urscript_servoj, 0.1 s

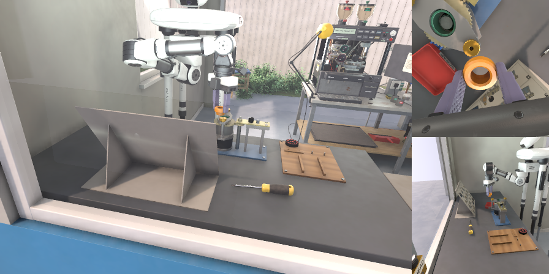R joints 27 109 -74 111 -67 97 126, 601 234 213, 1 1 -100, 61 79 1, 44. Torso joints 623. Base. Camera 1499 366 517, -89 -18 -43, -22 97 4
servoj([0.4664, 1.8980, -1.2971, 1.9401, -1.1734, 1.6881, 2.2033])
rq_move(154)
set_torso([0.623])
set_base([0.000, 0.000, 0.0000])

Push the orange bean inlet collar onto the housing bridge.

servoj([0.4642, 1.9087, -1.2631, 2.0779, -1.1264, 1.6546, 2.3378])
rq_move(191)
set_torso([0.625])
